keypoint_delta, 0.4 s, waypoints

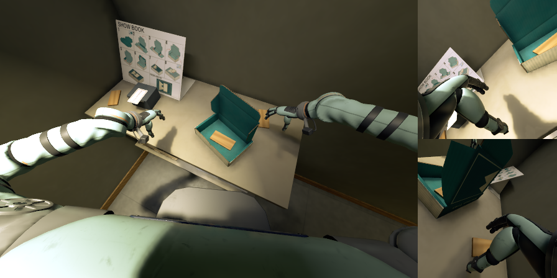R 283 499 347, -2 100 3, -72 -4 70, 73, tips 13 -4 105, 17 82 105, 3 82 106. L -216 476 316, 3 100 8, -35 9 -93, 73, tips 13 4 104, 18 -82 105, 3 -82 106. Base. Head 6 56. Camera 602, -1 88 47, 100 1 0

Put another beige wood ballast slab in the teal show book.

R496518565521497534484502453m500500500 L500500500502499504498500495t500500500i500500500m500500500 B500500500
